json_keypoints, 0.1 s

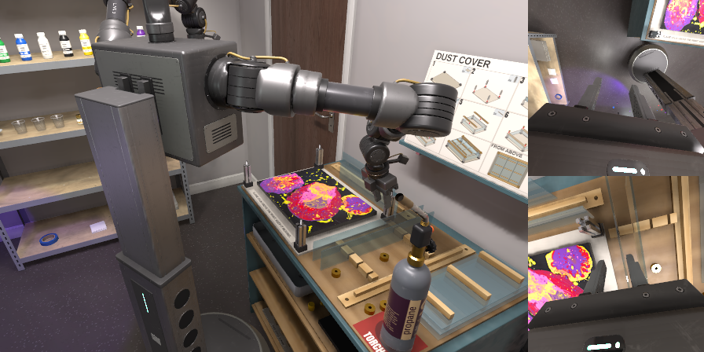R 433 -493 979, 27 -16 -95, -50 -87 0, 36. L 451 302 1303, 0 0 -100, -60 -80 0, 50. Base. Camera -528 -733 1588, 70 53 -48, 58 -81 -3
{"right": {"points": [400.7, -473.9, 1092.7, 447.3, -468.7, 978.7, 418.9, -517.5, 978.8]}, "left": {"points": [451.4, 301.8, 1423.5, 430.4, 273.7, 1303.5, 472.2, 329.8, 1303.4]}, "base": [0.0, 0.0, 0.000]}

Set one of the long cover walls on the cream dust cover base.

{"right": {"points": [375.9, -508.2, 1079.7, 397.4, -491.3, 960.2, 372.1, -535.0, 960.1]}, "left": {"points": [451.4, 300.6, 1423.8, 430.4, 272.6, 1303.8, 472.3, 328.7, 1303.8]}, "base": [0.2, 0.0, 0.000]}
